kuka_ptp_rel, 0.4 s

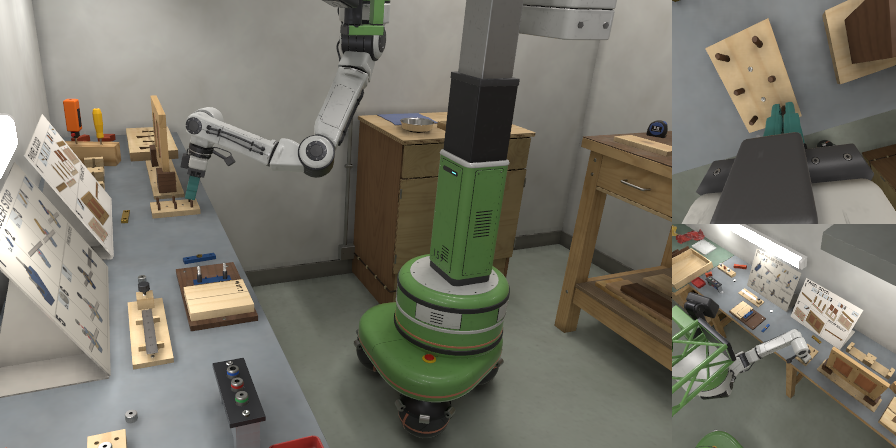R joints -48 36 71 97 -30 -93 -20, 825 -67 38, 26 -4 -97, -17 -99 0, 7. Torso joints 503. Base. Camera 1001 1582 622, -33 -86 -38, -94 35 4

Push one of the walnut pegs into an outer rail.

PTP_REL {A1 2.86, A2 3.96, A3 0.33, A4 3.46, A5 -1.23, A6 -3.98, A7 -0.52}
GRIP(0.5)
